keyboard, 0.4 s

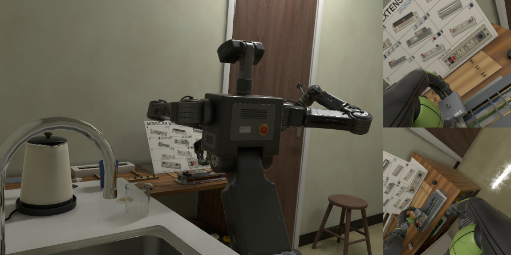R 433 186 1860, -93 29 -24, 10 81 58, 96, tips 15 -12 123, 21 106 124, 4 106 125, -13 107 122, -28 104 102. L 89 434 1908, 0 100 0, 51 0 -86, 39, tips 15 -20 124, 24 -74 125, 7 -74 125, -10 -43 56, -22 -42 51. Base. Camera 534, 1 14 99, 100 -6 0

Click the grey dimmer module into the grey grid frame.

L> d90 f10 w36 q1 x15
